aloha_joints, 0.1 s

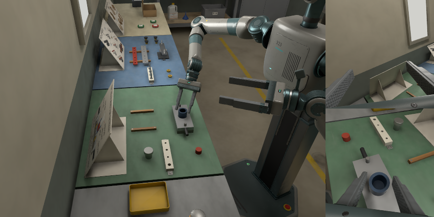R joints 47 74 -81 131 -143 34 31, 496 -259 938, 50 47 -73, 68 -73 0, 62. L joints 39 53 -11 134 -107 48 9, 585 185 1363, 66 -74 -7, -75 -66 -5, 128. Torso joints 824. Base. Camera 1071 744 1829, -33 -72 -61, -91 41 0
[0.678, 0.917, -0.199, 2.337, -1.863, 0.845, 0.162, 1.00, 0.812, 1.287, -1.411, 2.280, -2.491, 0.591, 0.545, 0.48, 0.824, 0.000, 0.000, 0.000]

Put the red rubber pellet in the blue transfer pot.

[0.679, 0.917, -0.199, 2.336, -1.862, 0.845, 0.162, 1.00, 0.864, 1.271, -1.389, 2.330, -2.426, 0.667, 0.531, 0.43, 0.824, 0.000, 0.000, 0.000]
